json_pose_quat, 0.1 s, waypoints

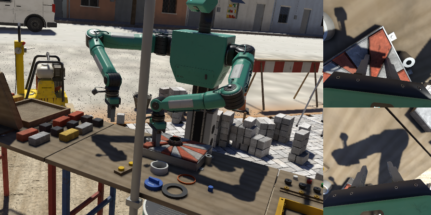R 501 -311 149, 0 0 -100, -65 -76 0, 54. L 462 -52 65, 0 1 -100, -66 -75 0, 40. Base. Camera 1891 610 748, -87 -39 -30, -44 89 9
{"right": {"position": [0.501, -0.311, 0.149], "rotation": [0.002, -0.938, 0.346, 0.000], "gripper": 0.054}, "left": {"position": [0.462, -0.052, 0.065], "rotation": [0.003, -0.937, 0.350, 0.002], "gripper": 0.040}, "base": [0.000, 0.000, 0.000]}

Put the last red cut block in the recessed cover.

{"right": {"position": [0.500, -0.311, 0.150], "rotation": [0.001, -0.937, 0.351, -0.002]}, "left": {"rotation": [0.003, -0.937, 0.350, -0.004], "gripper": 0.048}, "base": [0.000, 0.000, 0.001]}
